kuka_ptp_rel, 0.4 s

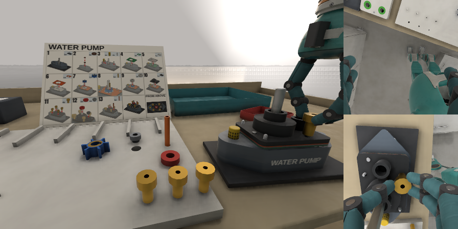R joints 55 115 -45 135 107 -75 -122, 283 -372 113, -1 0 -100, -96 30 1, 16, tips 0 -17 145, 12 17 146, -12 17 147. L joints 138 85 -82 101 -51 114 -37, 344 275 398, 0 0 -100, 0 -100 0, 126, tips 0 75 145, 12 -74 147, -12 -74 147. Torso joints 473. Base. Head -29 18. Camera 190 -45 188, 83 -45 -31, -48 -88 0

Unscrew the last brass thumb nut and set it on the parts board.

R: PTP_REL {A1 0.06, A2 0.12, A3 0.09, A4 0.52, A5 -0.35, A6 0.12, A7 -12.97}
R: GRIP(1.5)
R: SET_thumb({thumb_x 0.0, thumb_y -1.7, thumb_z 0.5})
R: SET_index({index_x 0.0, index_y 1.2, index_z 0.1})
R: SET_middle({middle_x 0.0, middle_y 1.6, middle_z 0.1})
